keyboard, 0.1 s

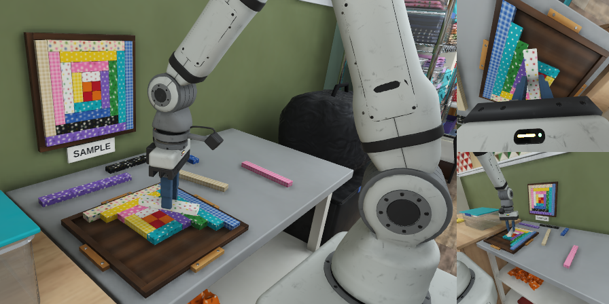R -88 361 616, 1 100 1, -18 1 -98, 24. Base. Camera 434, 4 37 93, 100 -9 0

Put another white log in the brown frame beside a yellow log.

> a16 f3 s11 e6 x5
